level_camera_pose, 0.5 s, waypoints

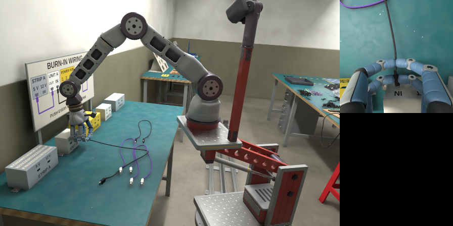R -362 531 1032, 20 98 -2, -16 1 -99, 0, tips 18 -7 132, 18 6 133, -18 10 128, -18 -11 129. Base. Camera 570, 2 34 94, 100 -6 0
R410633508520598498484501401000t500500500i500500500m500500500r500500500 B500500500

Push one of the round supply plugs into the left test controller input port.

R410633507520598498484501401000t500519483i500471474m500476484r500525483
